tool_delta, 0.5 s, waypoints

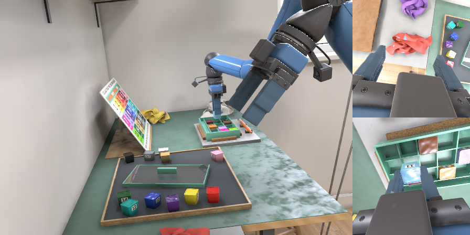R 148 365 1452, 0 100 0, 6 0 -100, 35. L 106 144 568, -64 77 -5, -7 0 100, 94. Camera 457, -2 25 97, 100 10 0

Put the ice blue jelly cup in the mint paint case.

R499499526501499500490 L500500500
